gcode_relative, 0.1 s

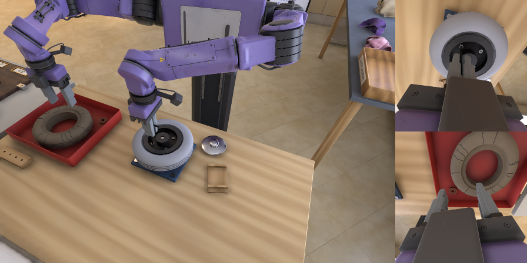R 430 -420 171, 0 0 -100, 0 -100 0, 56. L 467 -108 145, -1 0 -100, -99 12 1, 8. Base. Camera 888 120 637, -67 -13 -73, -21 98 2

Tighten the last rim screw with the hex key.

T2 G91 G1 X0.4 Y-0.7 Z0.0 A-0.1 B-0.2 C-12.8 S0.0
